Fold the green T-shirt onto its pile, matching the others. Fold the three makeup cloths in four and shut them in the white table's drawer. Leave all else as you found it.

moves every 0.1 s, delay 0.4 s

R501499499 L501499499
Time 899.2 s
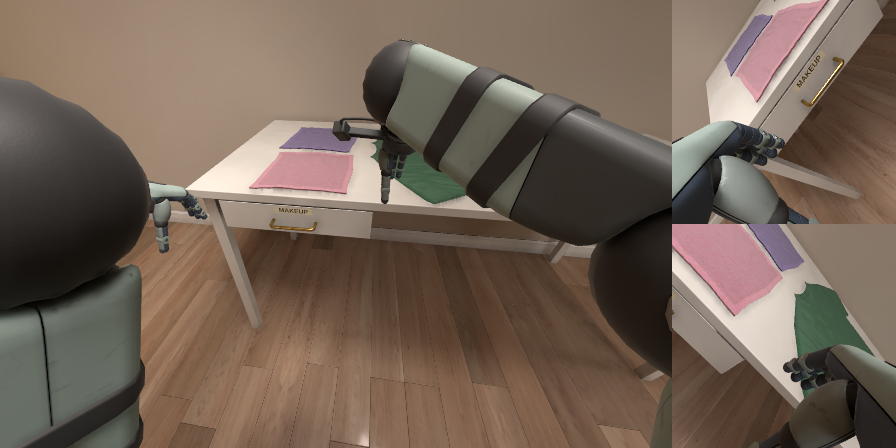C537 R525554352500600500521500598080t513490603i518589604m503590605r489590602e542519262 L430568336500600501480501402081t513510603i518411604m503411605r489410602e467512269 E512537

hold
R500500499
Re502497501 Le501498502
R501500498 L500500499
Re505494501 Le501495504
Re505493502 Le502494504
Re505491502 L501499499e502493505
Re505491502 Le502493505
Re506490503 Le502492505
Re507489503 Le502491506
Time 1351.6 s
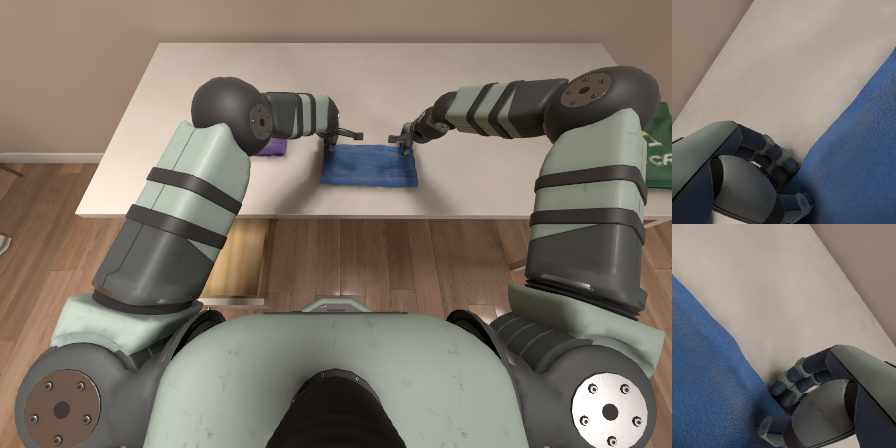C566 R553645377499600494503506600018t513524605i517555605m503554605r489553602e575549307 L498643380500600493495493400019t512477605i517446606m503446605r490446602e469553307 E500566

Rt500505500i500496500m500495500r500495500 Li500507500m500506500r500505500
Rt500505500i500495500m500495500r500495500 Lt500501500i500507499m500505500r500505500
R500503499t500506499i500495500m500495500r500495500 Li500508498m500506500r500505500
R500503499t500502499i500495500m500495500r500494500 Li500507497m500506499r500505500
Ri500494500m500494500 Li500505498m500506499r500505500
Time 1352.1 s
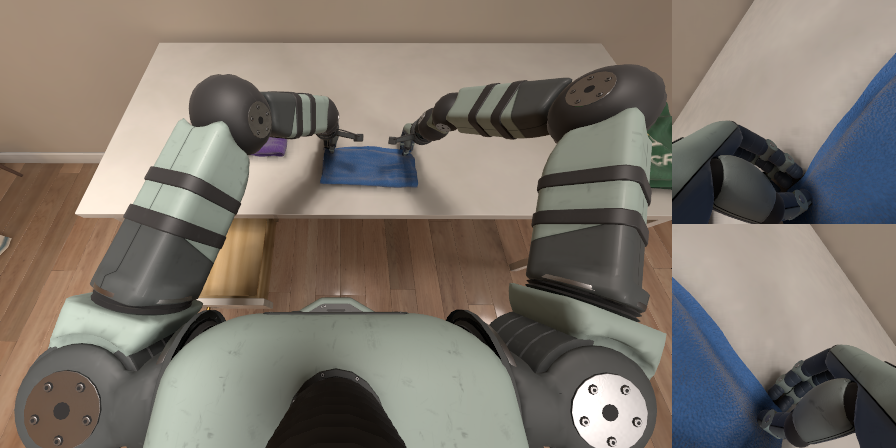C566 R553645376499600494503506600007t513529605i517550605m503547605r489545602e576549306 L498643380500600493495493400010t512475604i518453606m503452606r490452602e469552307 E500566

Ri500494499m500494499 Lt500499500i500501500m500502499r500505500
Ri500493498 Lt502486496i499506498m500503498
Rt500509497 Lt503474490i498513494m501506496
Rt502522492i499488495m501494496 Lt504467485i498517491m501509495
Rt504533484i498482491m502491494
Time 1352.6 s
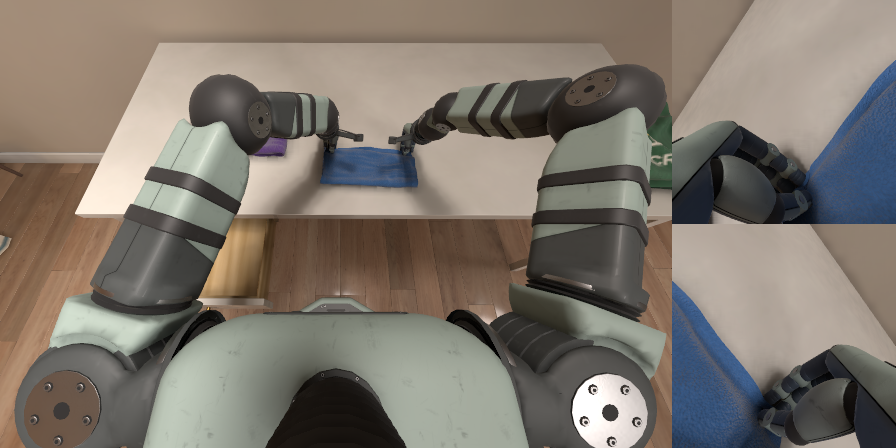C566 R553645376499600494503506600002t513528605i518544606m503541606r489538602e576549306 L498643379500600493495493400004t512475604i518460605m503459605r490460602e469552307 E500566

Rt504535482i498480490m502490494 Li498515491m500509495
Li498516491
Ri498480490 Lt506478488m500509496
Rt505534482m503490495
L499501498t506477488i497516491m500510495
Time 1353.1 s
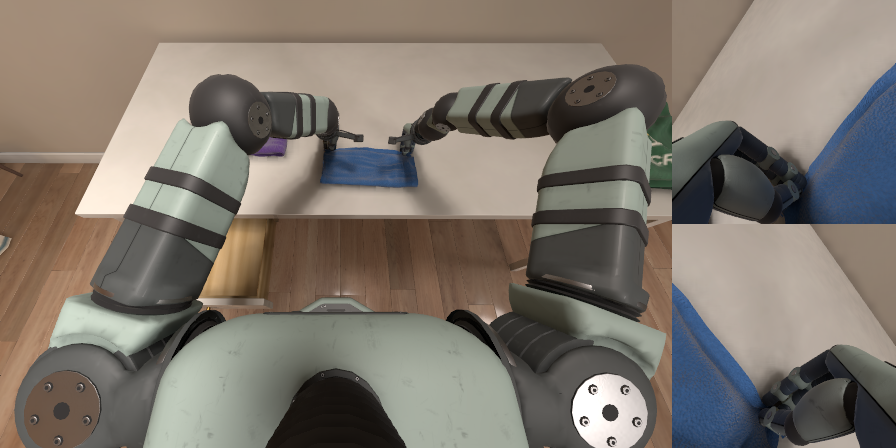C566 R553645376499600494503506600000t512531604i518543605m502539605r489538602e576549306 L498644379500600493495493400000t511463601i517463604m505461604r490461602e469552307 E500566

R500499498i498479489 L498498497m501510495
R500495497m503490494 L498494497t506476488
R500488496501500499500e505495497 L498487496501500500500t506476487
R500482494 L499481494502500500500
R499480492502500500500 L499479491502500500500t506476486
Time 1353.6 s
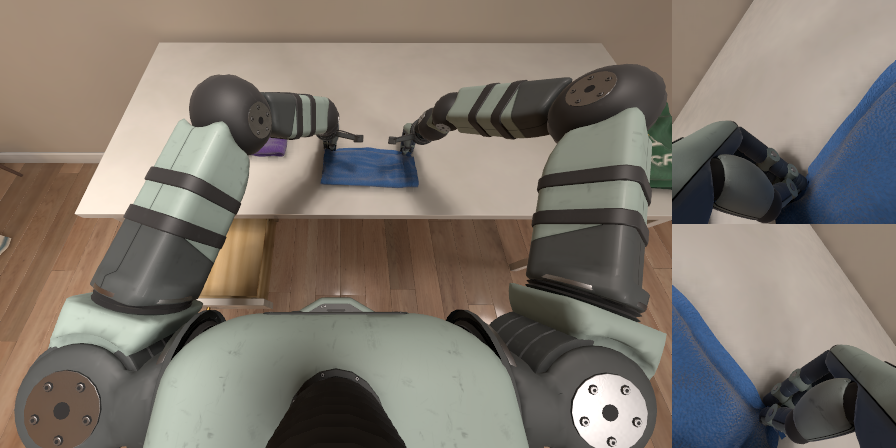C566 R553644376499600494503506600000t512532604i517542606m502539605r489538602e576548306 L498643379500600493495493400000t511463601i517465603m503462605r490461602e468552306 E500566

R499481491502500500500 L499481490502500500500
R499482490502500500500 L499483490502500500500
R499483490502500500500 L499484490502500500500
R500487491 L499487491t505479489i498509494m501505495r500496500
R499490492501500500500 L499490493501500500500
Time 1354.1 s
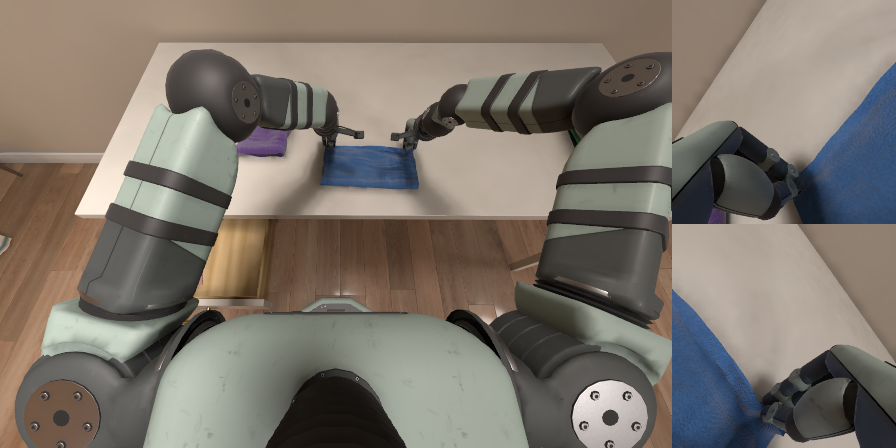C566 R553636372500600496503504600000t513533604i518543606m502539605r489538602e579543302 L498634375500600496495496400000t511462602i517465603m503462605r490461602e467542304 E500566

R499494495 L499494496t504483491i499508496m500504496r500497500
Lt502491495i500505498m498503498
Lt501500499i501501500m498501500
Lt501506501i502497501m499499501
L500499498t500506501
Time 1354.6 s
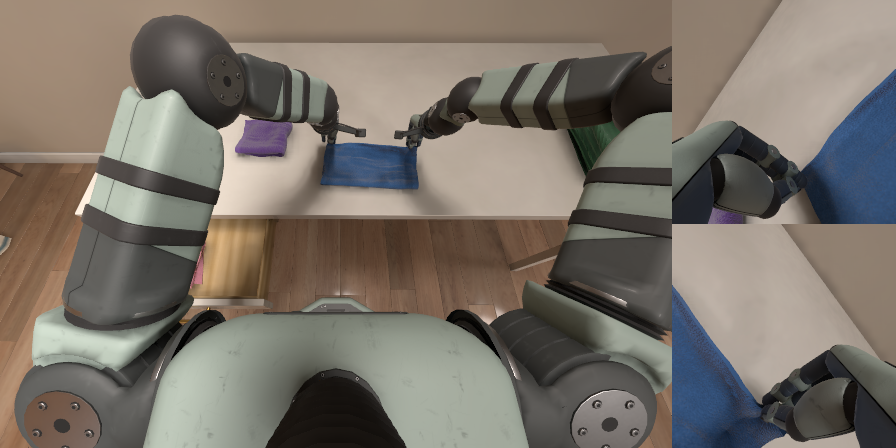C566 R553630369500600498503502600000t512534604i518542606m502539605r489538602e582537299 L497629372500600498495498400000t511461601i518462604m505459605r490458602e467536301 E500566

R499495496 L500496496
R499491493 L499492493
R499487490501500500500 L498487490501500499500m500501500
R499484487 L499484487
R499483484501500500500 L500483484501500500500m501501499
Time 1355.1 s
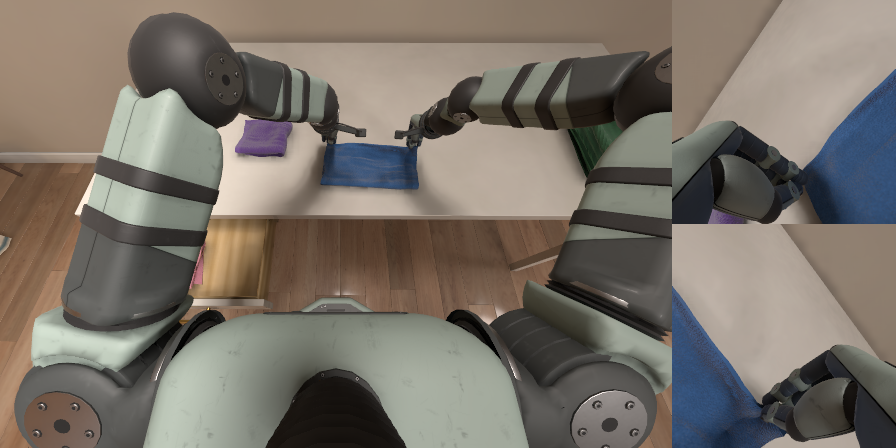C566 R553629368500600498503502600000t512534604i518542606m502539605r489538602e582537298 L498628371500600498495498400000t510466602i519461604m503458606r490458602e467535300 E500566

R500485483 L500485482t501500501i500498501
R500487481 L499487481
R499488480 L499488481i500499500
R499490480500500499500 L499490480t501496499i499502499m500502499
R499491480 L499491479t503484493i499510496m500506497
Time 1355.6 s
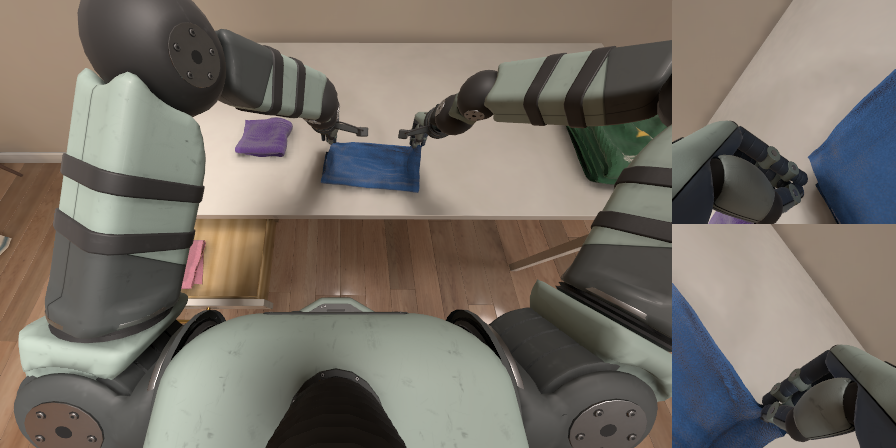C566 R553622362500600500503500600000t512534604i518542606m502539605r489538602e586531293 L498621365500600500495500400000t510467602i519461605m503458605r490458602e465526296 E500566

R500493479 L499493479t502488495i499507497m500505497
R500496478 L499495478t501498500i498501500m500502499
R499498477 L499498478t500504502i498497501m501501500
R499499477 L499499477
R499500478e508500493 L500500477
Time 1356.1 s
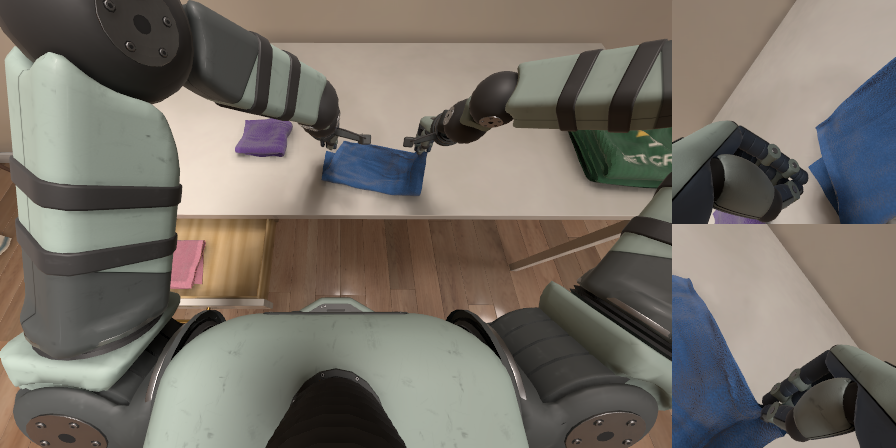C566 R553617351500600500503500600000t512534604i518542606m502539605r489538602e589525287 L498616354500600500495500400000t511461601i521463604m503459605r490458602e464519290 E500566

R499501479 L499501478t501502500
R499501482 L499502482
R499501486 L499502487m500501499
R499501492 L499501493
L499500497
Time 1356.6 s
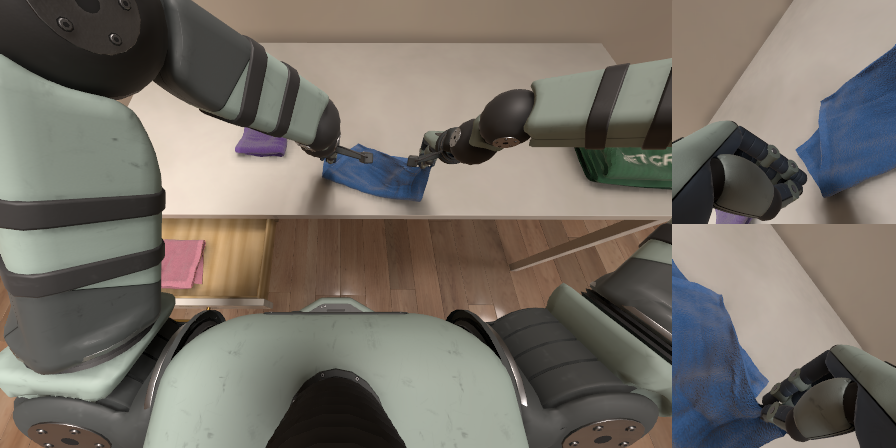C566 R553617340500600500503500600000t512534604i518542606m502539605r489538602e593524282 L498616342500600500495500400000t510464602i519460605m503458606r490458602e465514285 E500566

hold
L499499499501500500500
hold
Li501499500
hold
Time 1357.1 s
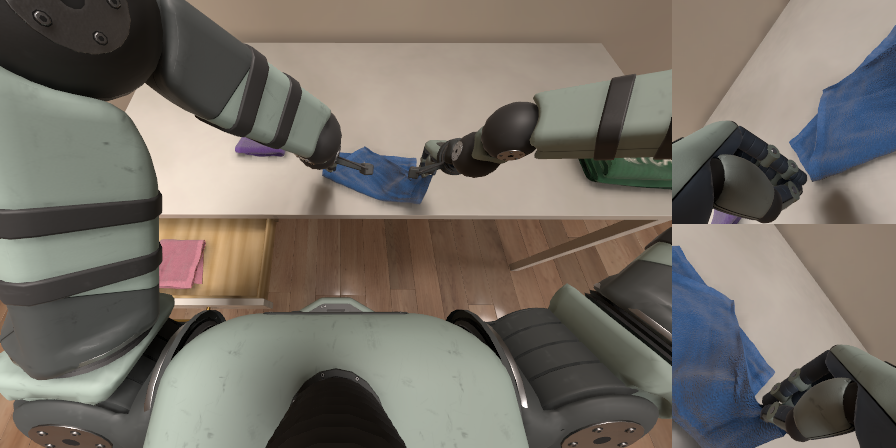C566 R553618336500600500503500600000t512534604i518542606m502539605r489538602e593523281 L498617339500600499495499400000t510464602i519460605m503458605r490458602e465513284 E500566

hold
Lt500502501
R499498499
hold
Li499501500
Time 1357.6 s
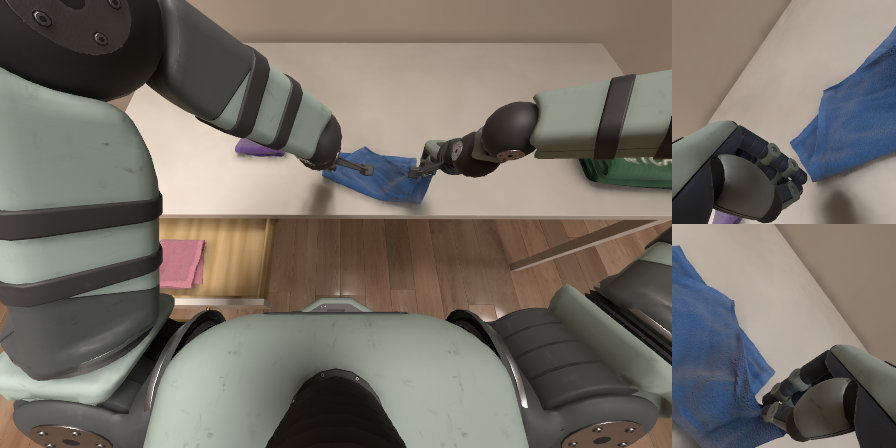C566 R553618336500600500503500600000t512534604i518542606m502539605r489538602e593523281 L498616339500600500495500400000t511464602i520460605m503458605r490458602e465513284 E500566

hold
hold
R500502497 L499500505t500502501i499500500m500499500r500498500
R502504494 L499501511499501500500t500509501i500491502m500491501r499491501
R504507491 L500503518t500518501i501481502m500483501r499483501
R505509489 L500504523499500500500t500520501i501480501m500477501r500481500
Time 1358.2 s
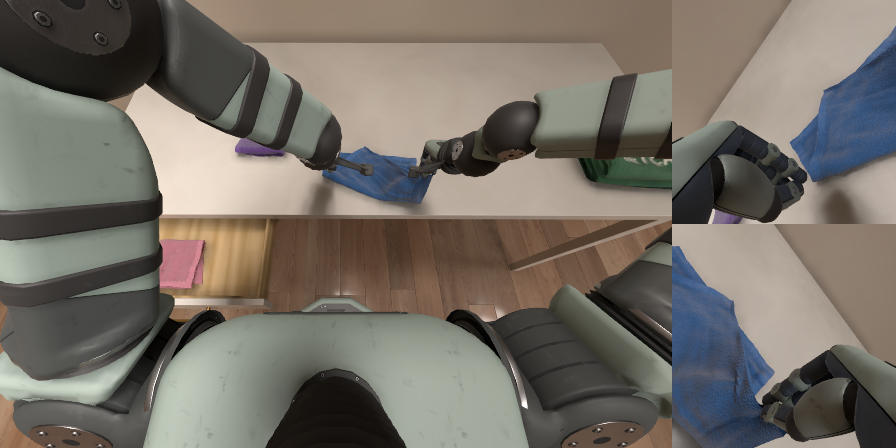C566 R553618336500600500503500600000t512534604i518542606m502539605r489538602e593523281 L498616339500600500495500400000t511465602i519459605m503459605r490458602e465513284 E500566

R505511488 L499506524499500500500i499483499m500483499
R505511487 L499507524499501500500t501508501i499490499r501491499
R505510487 L499508523499501500500m500497499
R505511486 L499509523499501500500r500497500
R506511487 L500511523499501500500t501500500
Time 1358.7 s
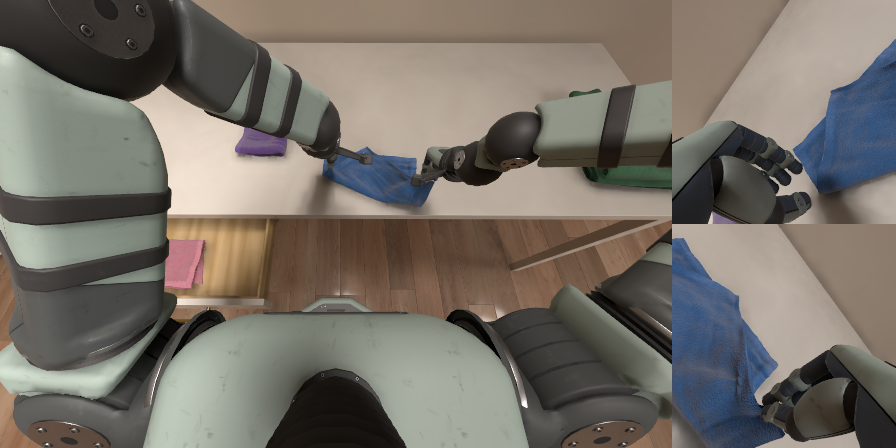C566 R555621332500600500503500600000t512534604i518542606m502539605r489538602e596525281 L498618348500600498495498400029t511482604i519442607m503440606r489441603e465518290 E500566

R506511487 L500513522i499499499
R505510488 L500515520499500499500
R505510488 L500516518499501499500
R505509488 L499517517
R505509489 L499518516500500500500
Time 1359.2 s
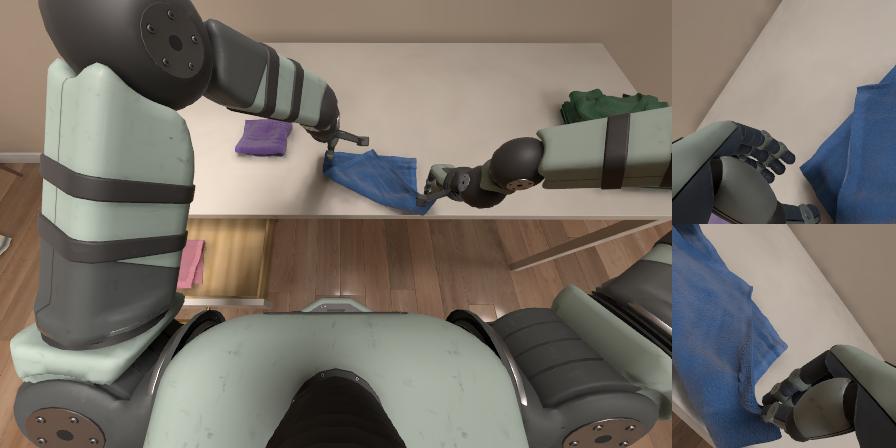C566 R559628326500600500503500600000t512534604i518542606m502539605r489538602e601530280 L498624361499600496493496400040t512487604i518435606m503434605r490434602e466528297 E500566

R503507491 L499515513500500500500
R502505493 L500510508
L499505503500500500500
hold
hold
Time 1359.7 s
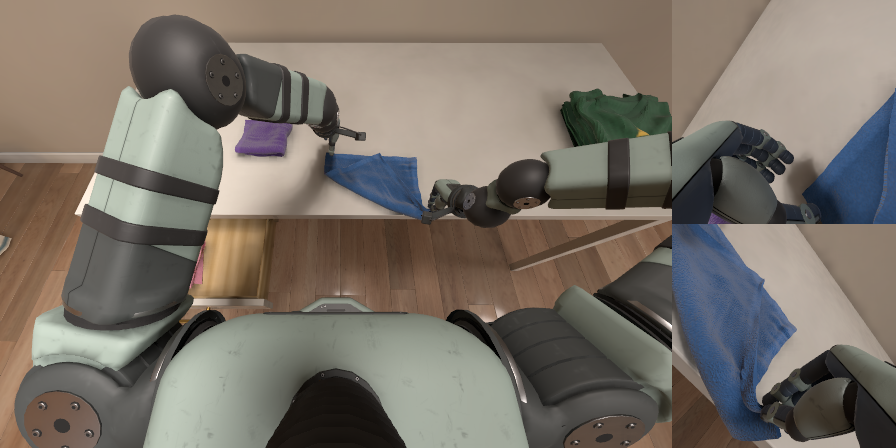C566 R562634320500600500503500600000t512534604i518542606m502539605r489538602e606535278 L498633371500600494492494400041t512487604i517434605m503434605r490434602e467539303 E500566

L499499499
hold
R499499499501500500500t504528485i498483491m502493495r500503500
R499499497t502510495i499498498m501506499r499510501
R499498496t500488500i500516501m501521501r500524501
R499498496t500479501i500520501m500522501
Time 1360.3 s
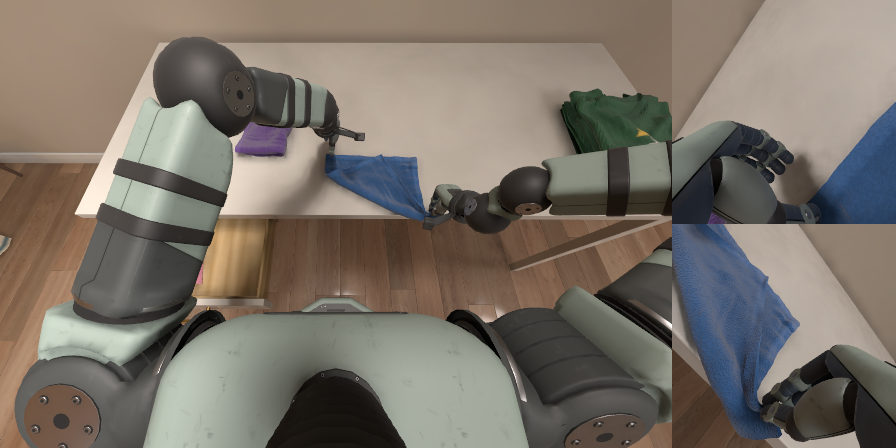C566 R562635319500600500503500600000t512534604i518542606m502539605r489538602e606536278 L498635373500600494492494400041t512487604i517434605m503434605r490434602e467541304 E500566

R499498496t501476501i499519499m501518499r500518499
R500498496t500485500i500513498m501512499r501508499
R499498497t500495500i500506499m500506500r501505499e506507497
R499499498i500502500e512516495
R500499498e512516495
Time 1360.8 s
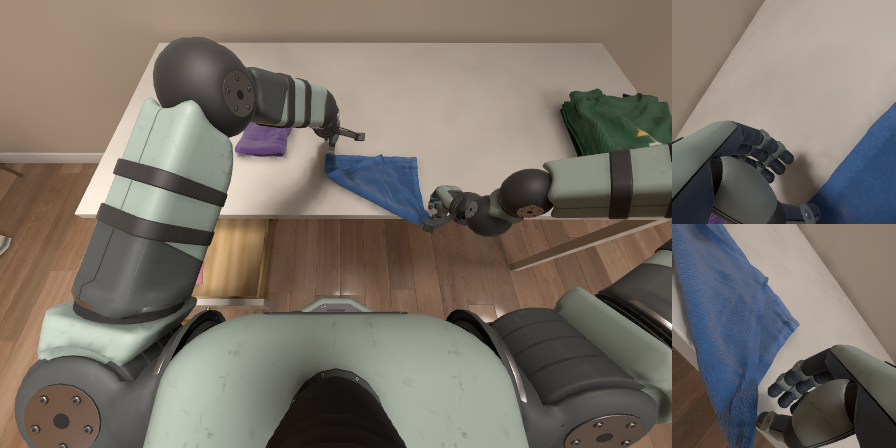C566 R562634317500600500503500600029t513518605i518560606m503560606r489561603e607535277 L498635373500600494492494400041t512487604i517434605m503434605r490434602e467541304 E500566

Re506509498
hold
hold
hold
hold
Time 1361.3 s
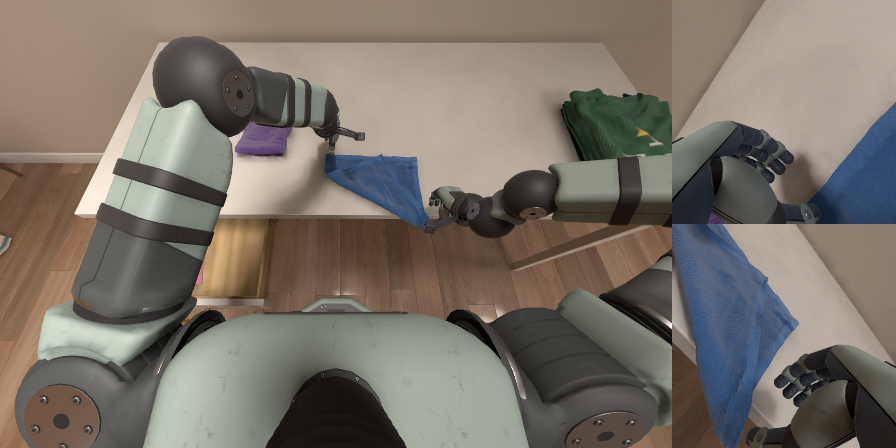C566 R562634317500600500503500600040t513513605i517566605m503566606r490566602e611541275 L498635373500600494492494400041t512487604i517434605m503434605r490434602e467541304 E500566

hold
hold
L499500498
L499501498
hold
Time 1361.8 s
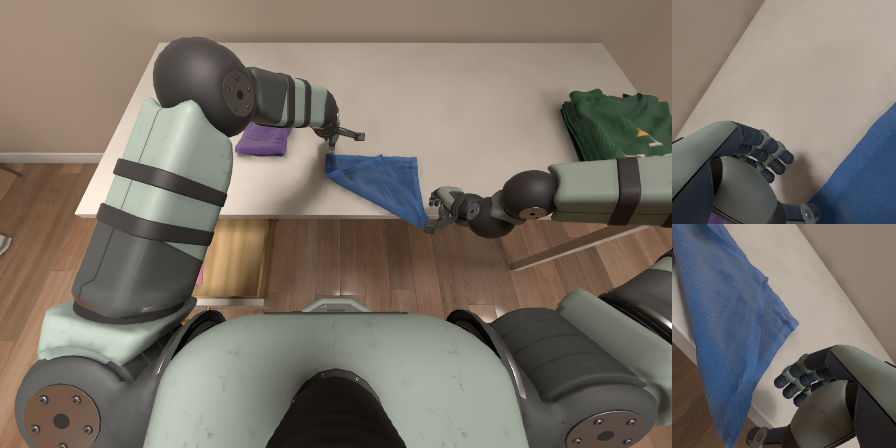C566 R562634317500600500503500600040t513513605i517566605m503566606r490566602e611541275 L498635373500600494492494400041t512487604i517434605m503434605r490434602e467541304 E500566

hold
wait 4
R499499507499500500500 L499500498
R499498515 L499501498
R499497524 L499502497500499500500
R498497531499500500500 L499502497
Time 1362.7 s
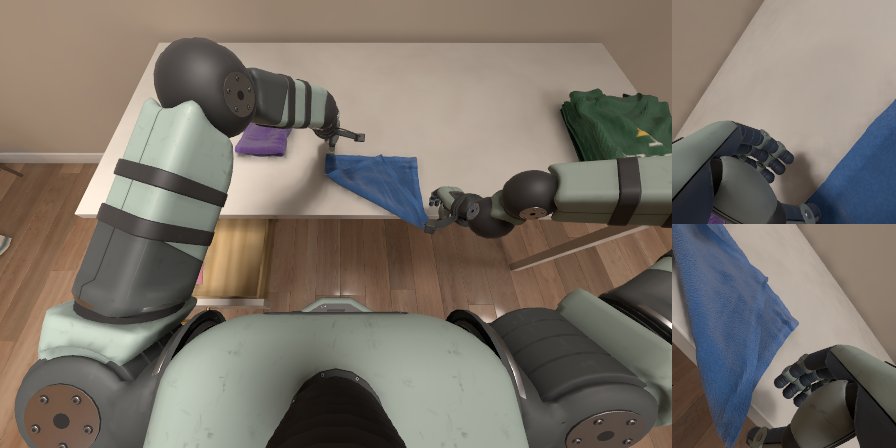C566 R562634317500600500503500600040t513513605i517566605m503566606r490566602e611541275 L498636373500600494492494400041t512487604i517434605m503434605r490434602e467541304 E500566

R497498533 L500502497500499500500
R496499533 L500502497
R494499532499500500500 L499502496500499500500
R493499533 L499502496
R491500533499500500500e484505519 L499501497
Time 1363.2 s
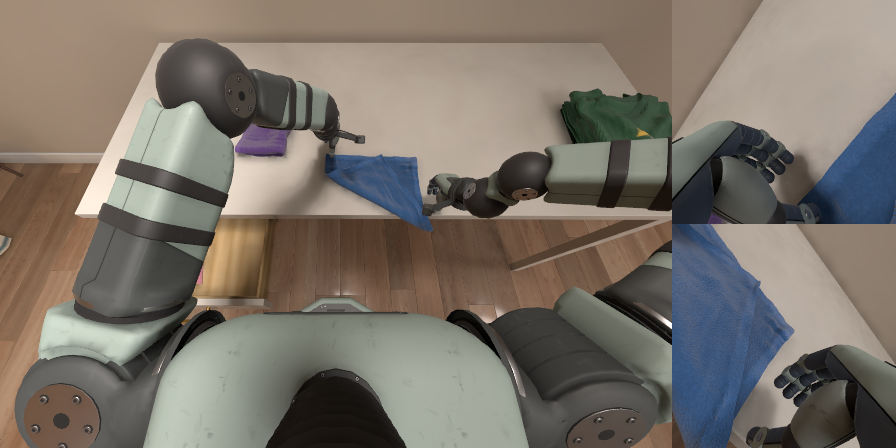C566 R562633329500600498503502600040t513513605i517566605m503566606r490566602e606539280 L498637372499600494493494400041t512487604i517434605m503434605r490434602e467542304 E500566

R490501532e483507520 L500501498500499500500
R491502532499500500500 L500502498
R491504532 L499503496500499500500
R491508531499500500500 L499503496
R492512528 L499502496500499500500
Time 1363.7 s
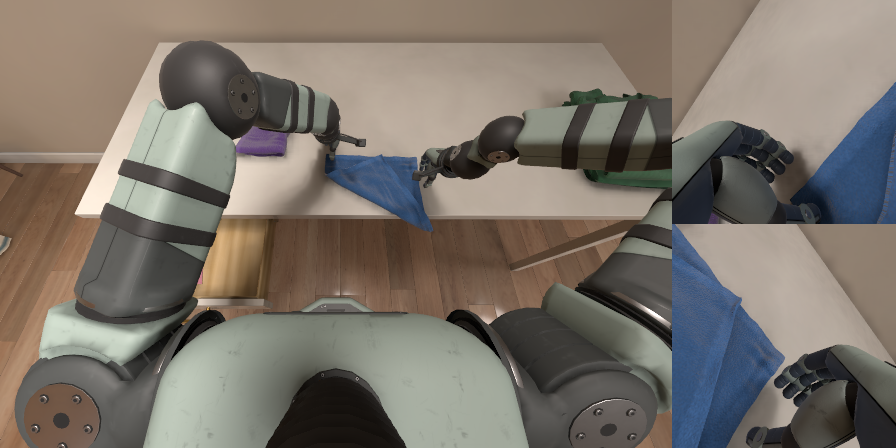C566 R559633347500600496503504600040t513513605i517566605m503566606r490566602e598540290 L499638371499600494494494400041t512487604i517434605m503434605r490434602e468542304 E500566

R494513521 L499502496e497505503
R497511512500500500500 L500502497500499500500e495507504
R499506505
R499501501
hold
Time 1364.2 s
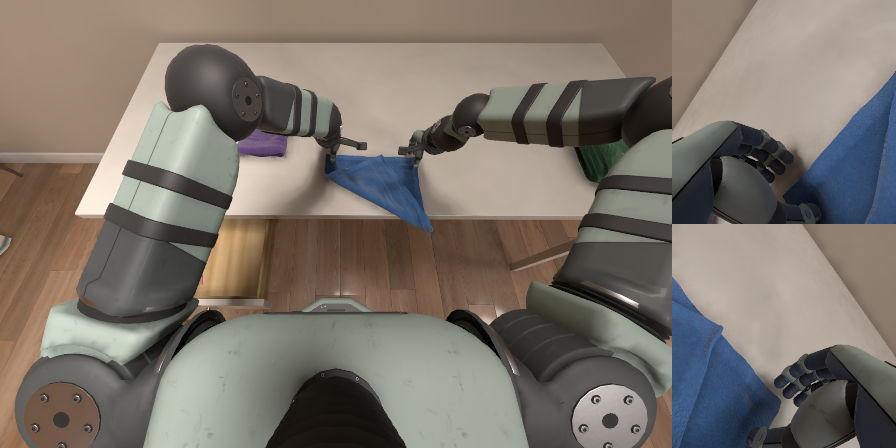C566 R555639364500600494503506600040t513513605i517566605m503566606r490566602e587545299 L499640370499600494496494400041t512487604i517434605m503434605r490434602e468543304 E500566

hold
R499501498 L499501499
R499504498 L499503499
R499507498 L498506498
R500508499 L498507498
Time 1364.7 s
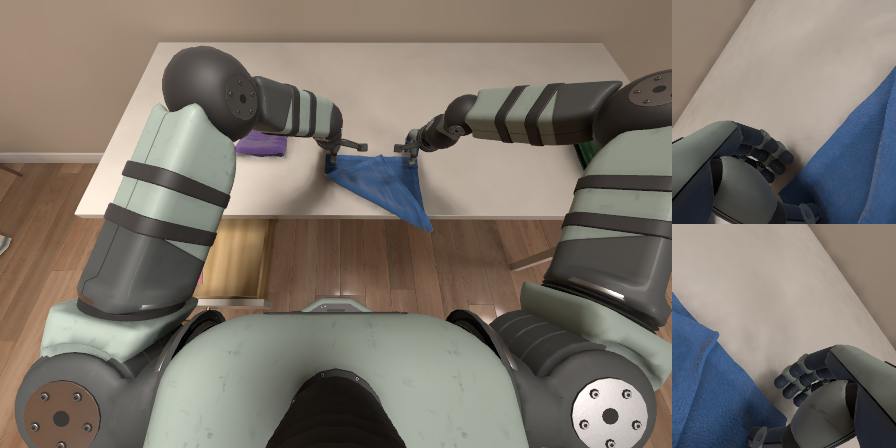C566 R554641367500600494503506600040t513513605i517566605m503566606r490566602e586547301 L499641369499600494497494400041t512487604i517434605m503434605r490434602e467544304 E500566

R500507499 L499506499
R499505498 L499504499
R499503498
Rm501500500
Li500500501
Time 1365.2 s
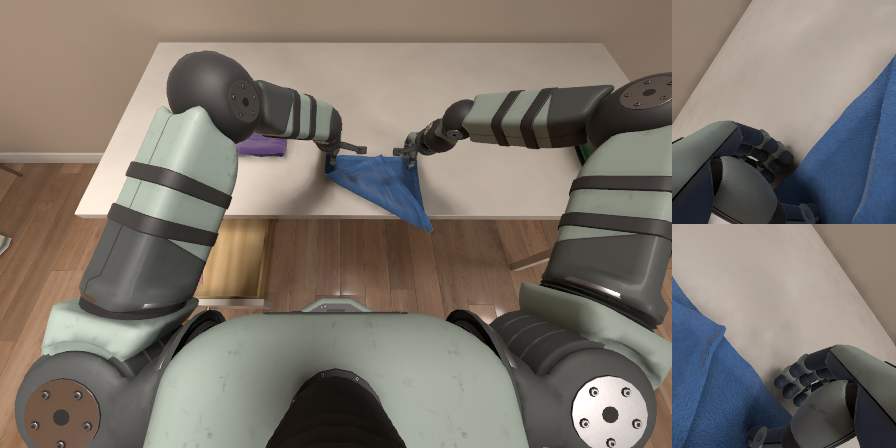C566 R554644366500600494503506600040t513513605i517566605m503566606r490566602e586549301 L499643369499600494497494400040t512487604i517434605m503434605r490434602e468546305 E500566

Lt501500500
Rt500502500i500498500m500498500r500498500 Lt501498500i500501500m500501500r500502500
R499503497t500505500i500495500m500495500r500495500 L499503497t500495500i500504500m500505500r500505500
R499503496 Lt500495500i500505500r500505500
R500502495t500505500m500495500r500495500 L499503495t500495500m500505500r500505500
R500503495t500505500i501495500m500495500r500495500 Lt500496500m500505500r500505500
R500503495t500505500i500495500m500495500r500495500 L499503494t500496500i500506500m500505500r500505500
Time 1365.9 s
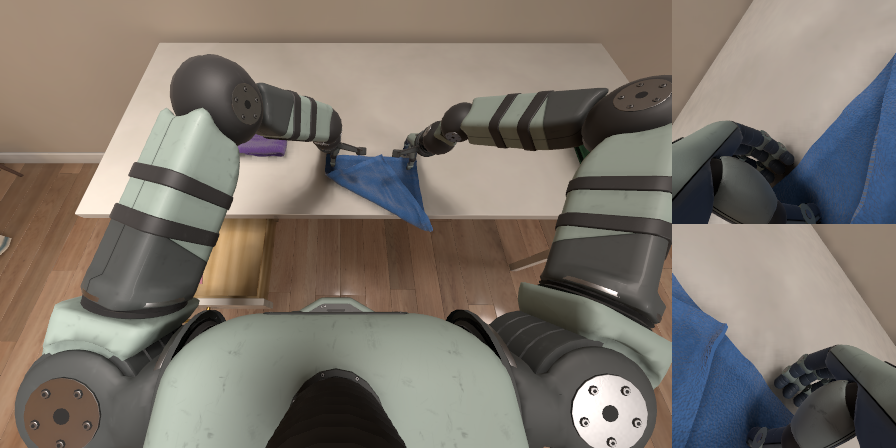C566 R554645367500600495503505600039t512513605i517565605m503565605r490565602e586549302 L499644370500600495497495400039t513487604i517435605m503435605r490435602e468546305 E500566

R500502495t500505500i500495500m500495500r500495500 Lt500496500m500505500r500505500
R500502495t501505500i500495500m500495500r500495500 L499503495t500496500i500506500m500505500r500505500
R500502496t500505500i500495500m500495500r500495500 L499503494t500496500i500506500m500505500r500506500
R501502496t500505500i500495500m500495500r500495500 Lt500496500i500507500m500505500r500506500
R501502496t500506500i500494500m500495500r500495500 L500503495t500496500i500507499m500505500r500506500
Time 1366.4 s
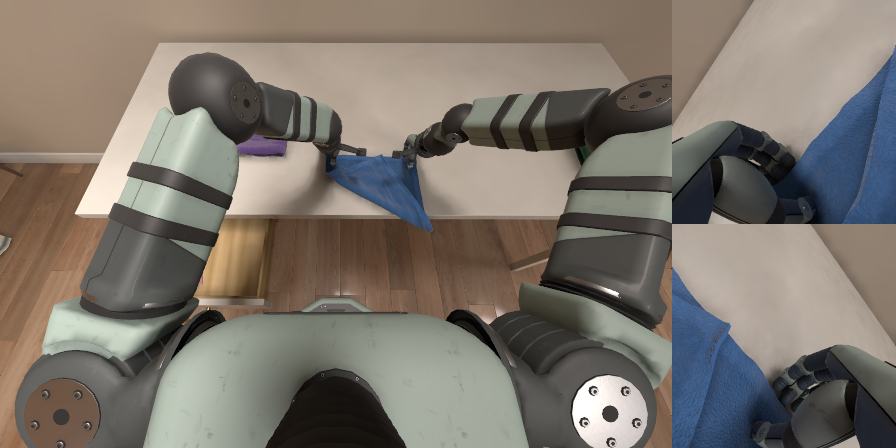C566 R554645365500600494503506600026t512520605i518560605m504556605r490557602e586549302 L499643369500600495497495400026t513480604i517439606m503444605r490444602e468545305 E500566

R500502496t500506500i500494500m500495500r500495500 L500503495t500496500i500508499m500505500r500506500
R500502496t500507500i500494500m500495500r500495500 L500503495t500495500i500507500m500505500r500506500
R500502496t500507500i500494500m500495500r500495500 L499502495t500496500i500505500m500505500r500506500
Rt500508499i500494500m500495500r500495500 Lt500495500i500505500m500505500r500506500e496503502
R501503497t500508499i500494500m500494500r500495500 L499502497t500495500i500507500m500505500r500506499
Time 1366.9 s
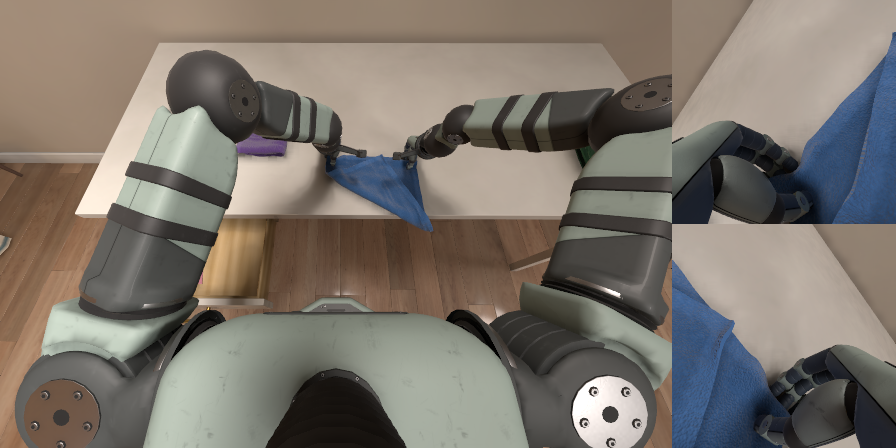C566 R554645364500600494503506600014t513525605i518554606m504550605r490550602e587548301 L499644368500600495497495400015t512475604i517445606m503450605r490451602e468545305 E500566

Rt500504499i500493499m500494499r500494500 Lt500495500m500506500
Ri500492499m500493499r500495500 Lt500494500i500508499m500506500
Ri500492498m500495499 Lt500496499i500509497m500505499r500501500
R500503498t500511497i499495498m500496498 Lt501489497i500509497m501505497
Rt502525491i498488495m501493495 Lt503476490i498516494m501509495
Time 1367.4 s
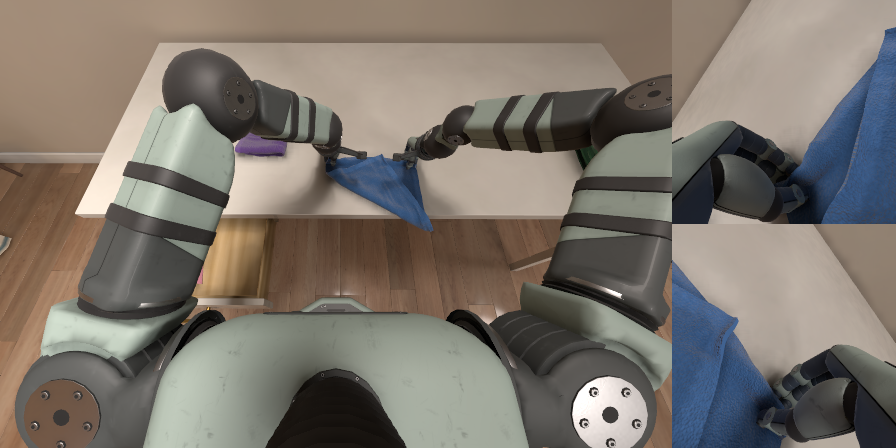C566 R554644363500600494503506600003t513530606i518547606m503544607r490543603e587548301 L499643367500600494497494400003t512470605i517452607m503457606r489460602e467545305 E500566

Rt504536483i498482491m501489493 Lt505465482i497522490m502512493
Rt505539479i499480490m502488493 Lt505463480i497523489m502513493
hold
Li497522489
hold
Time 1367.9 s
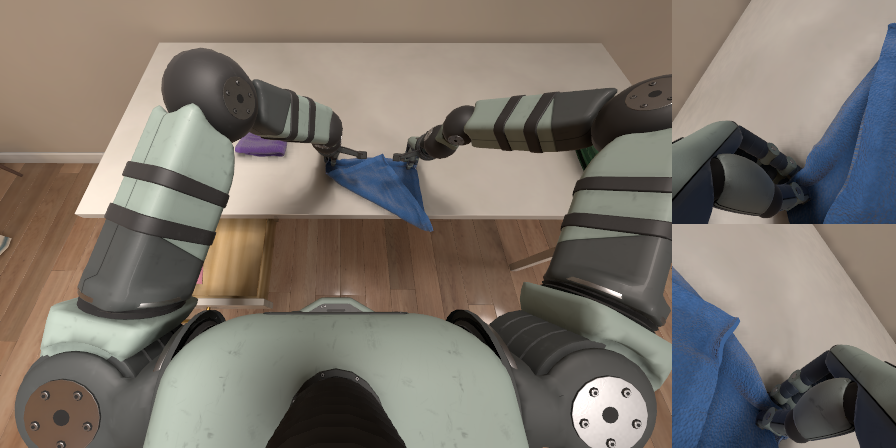C566 R554644363500600494503506600001t512529606i516542605m503542606r490538603e587548301 L499643366500600494497494400000t512470605i518455606m502459606r489462602e467545305 E500566

Rm503489494 Lt505463480m502512493
R500502499t505537480 L500501498
R499497500500499500500 L500497498500499500500
R499491500 L500491498501499499500i497523488
R498483501501498500500i498479489 L501483498502498499500
R498477501502498500500 L500477497502498500500
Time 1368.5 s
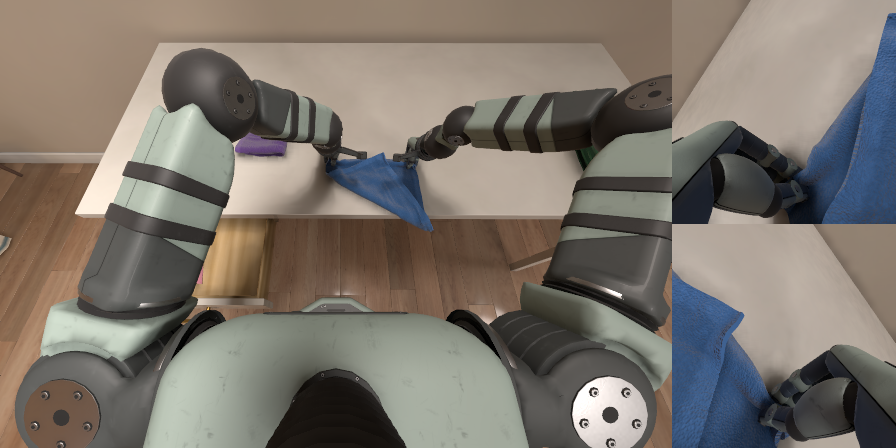C566 R554644363500600494503506600000t513531605i517543606m503541606r490538603e587548301 L499643366499600494497494400000t512469605i518456606m503460606r489462602e467545305 E500566

R498475501502499500500 L500475497
R499475502502499500500 L500475499501499500500
R499476502 L499476501501499500500
R499477502 L499477501501500500500
R498476502501500500500e501492496 L499477502501500500500
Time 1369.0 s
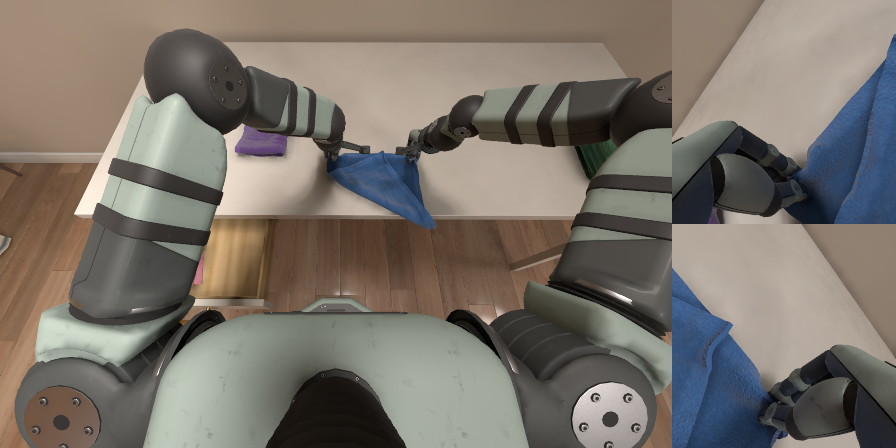C566 R554636364500600496500504600000t514531605i518543606m503541606r490538603e588543298 L499635365500600496500496400000t512468605i518455606m503459606r489462602e466538302 E500566

R499476502e501493496 L499476502501500500500
R499477502 L499476503
R499476503501500500500 L499477503501500500500
R499476502501500499500 L499477503
R499476502501500499500 L499477502501500500500
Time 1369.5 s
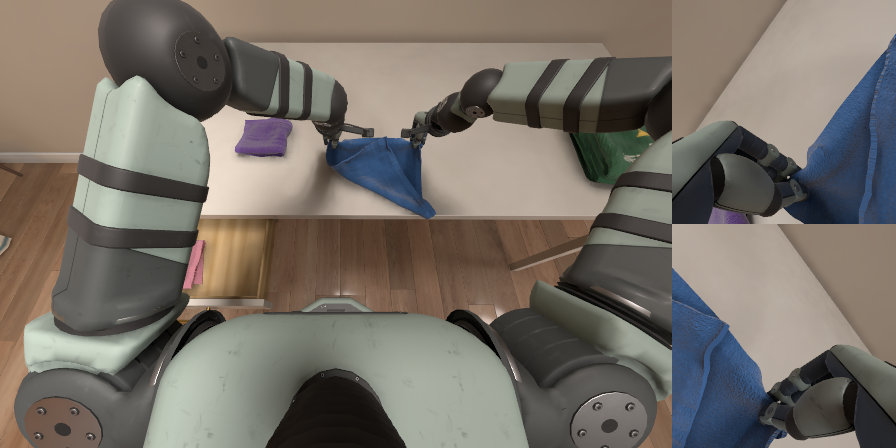C566 R554622366500600498500502600000t514531605i518544606m503542606r490538603e589537295 L500621367500600498500498400000t512468605i518455606m503459606r489462602e465530298 E500566

R499476502502500500500 L499476502501500500500
R499476502 L499476503502500500500
R499476502502500500500 L499477502502500500500
R499476503503500500500 L499476503503500499500
R499477503503500500500 L499476503503500499500
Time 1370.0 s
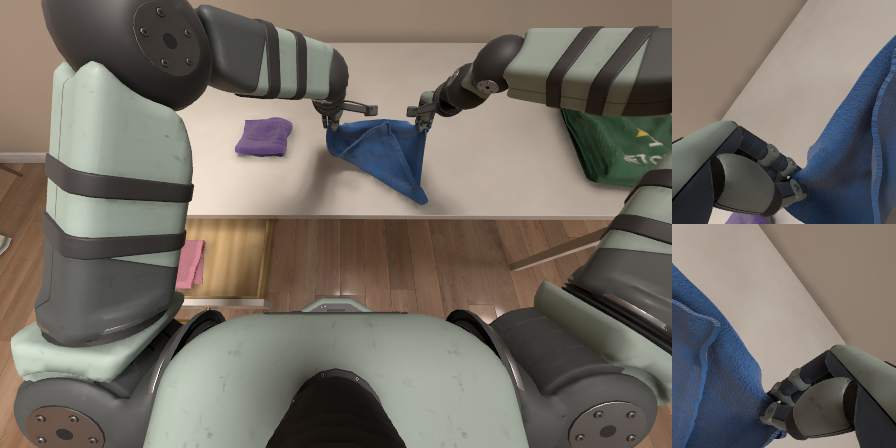C566 R554610368500600500500500600000t514531605i518544606m503542606r490538603e589530291 L500609369500600500501500400000t512468605i518455606m503459606r489462602e464524294 E500566

R499476503503500500500 L499477503503500500500
R499476502503500500500 L499477503503500500500
R499477502503500500500 L499477502503500500500
R499476503503500499500 L498476502503500500500
R499476503502500499500e498496498 L498476503503500500500
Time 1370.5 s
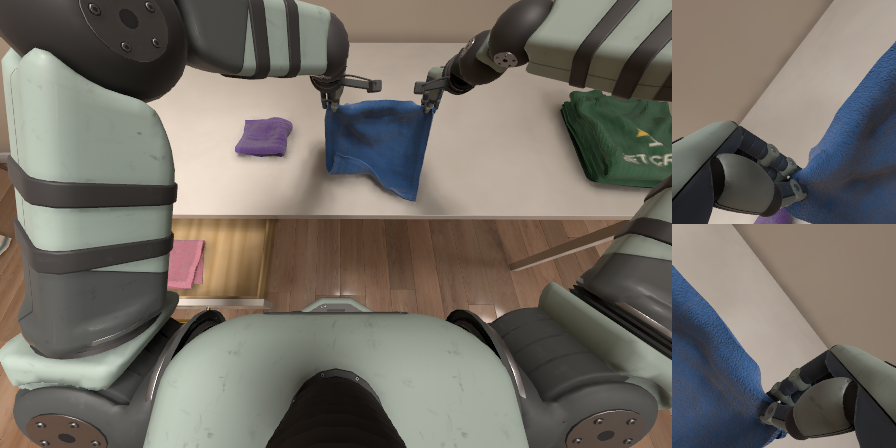C566 R554598370500600505500495600000t514531605i518544606m503542606r490538603e588525287 L500596371500600505501505400000t512468605i518455606m503459606r489462602e463519290 E500566

R499476503502500500500e499497498 L499476503
R500477503503500500500 L499477503502500500500
R499477503503500500500 L499477503503500500500
R499477502502500500500 L499477503503500500500
R498481501502500500500 L498481502
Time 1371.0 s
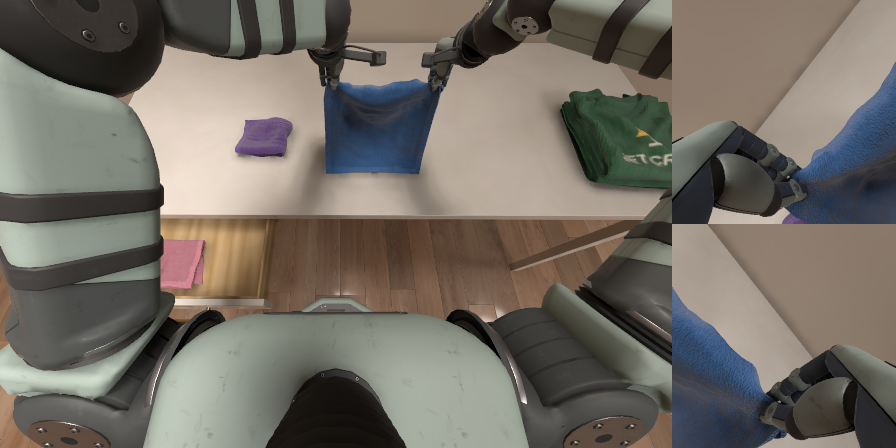C566 R554585372500600509500491600000t514532605i518544606m503542606r490538603e588522285 L500584373500600510501510400000t512468605i518455606m503459606r489462602e463515287 E500566

R498487501 L498488501501500500500
R499493501 L499494500
hold
hold
hold
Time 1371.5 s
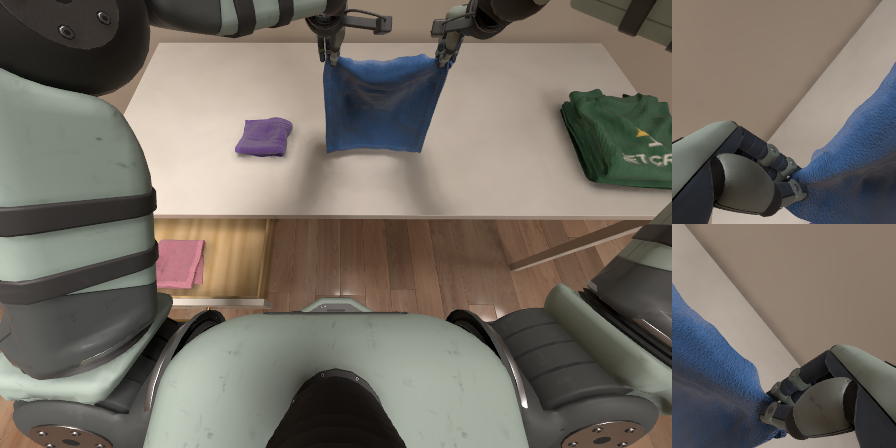C566 R554575374500599513500487599000t514532605i518544606m503542606r490538603e586519283 L499574375500599513501513401000t512468605i518455606m503459606r489462602e463513284 E500566

R499499498
hold
hold
hold
hold
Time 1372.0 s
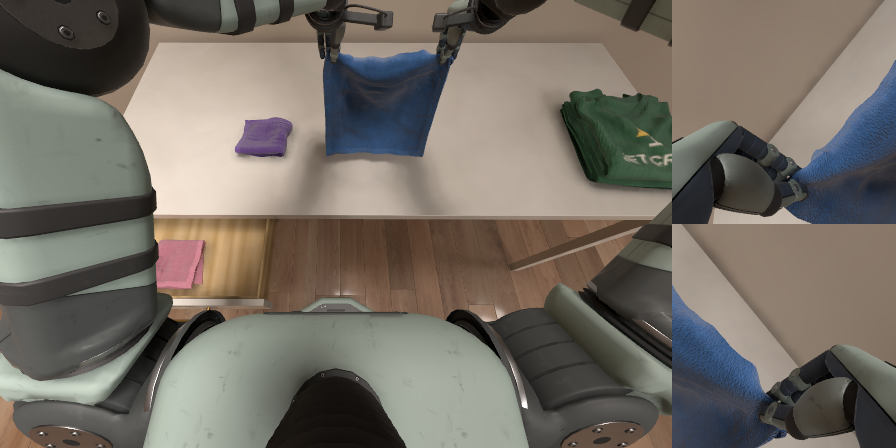C566 R554574374500599513500487599000t514532605i518544606m503542606r490538603e586519283 L500573375500599513501513401000t512468605i518455606m503459606r489462602e464513284 E500566

hold
hold
hold
hold
hold
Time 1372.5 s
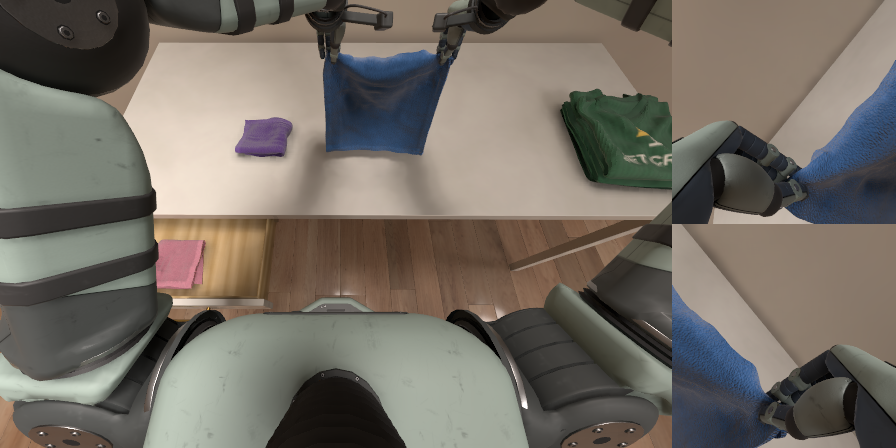C566 R554574374500599513500487599000t514532605i518544606m503542606r490538603e586519283 L500573375500599513501513401000t512468605i518455606m503459606r489462602e464513284 E500566

hold
hold
hold
hold
hold
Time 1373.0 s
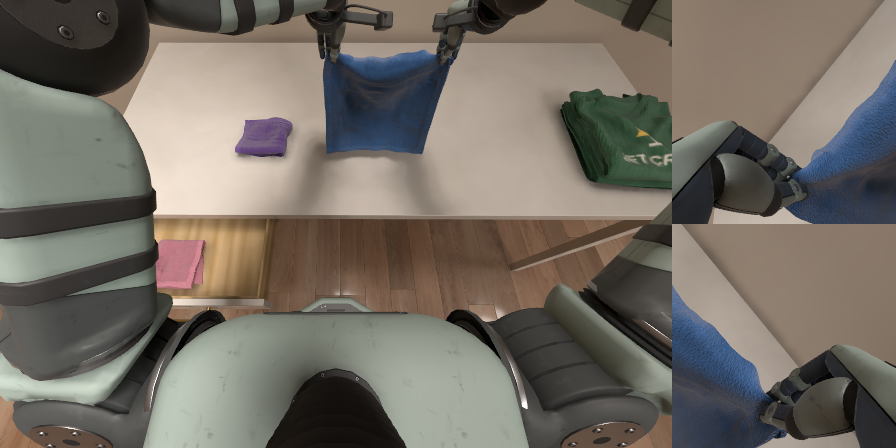C566 R554574374500599513500487599000t514532605i518544606m503542606r490538603e586519283 L500573375500599513501513401000t512468605i518455606m503459606r489462602e464513284 E500566

hold
hold
hold
hold
hold
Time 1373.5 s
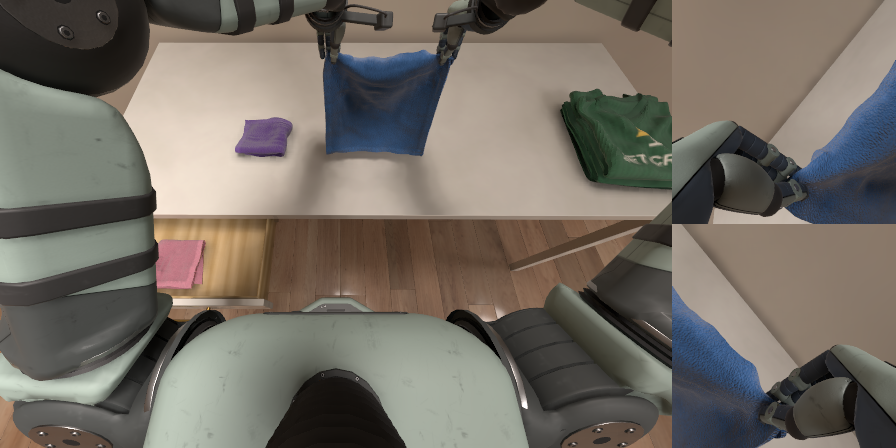C566 R554574374500599513500487599000t514532605i518544606m503542606r490538603e586519283 L500573375500599513501513401000t512468605i518455606m503459606r489462602e464513284 E500566

hold
hold
R499503498 L498503498
R499508498 L498507498
R500512497499500500500 L498512497499500500500
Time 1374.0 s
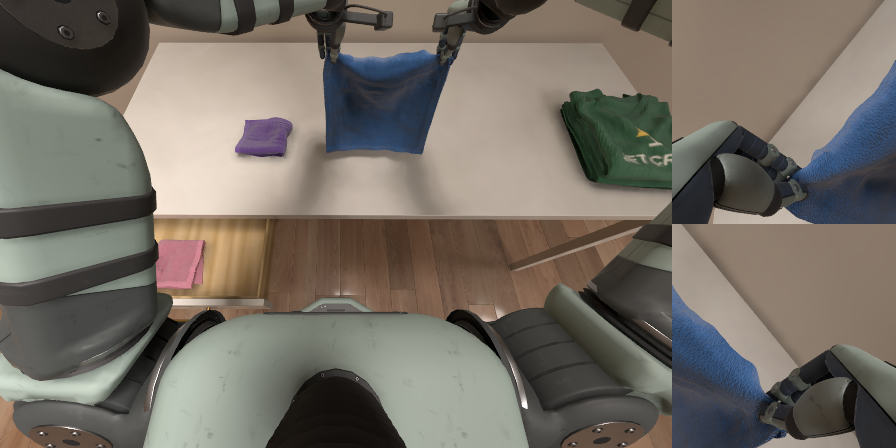C566 R554574374500599513500487599000t514532605i518544606m503542606r490538603e586519283 L500573375500599513501513401000t512468605i518455606m503459606r489462602e464513284 E500566

R500515496498500500500 L499516496498500500500
R499516493 L499516493
R499515490499500500500 L499515489499500500500
R499513487499500500500 L499513487
R499513486 L499513486499500499500
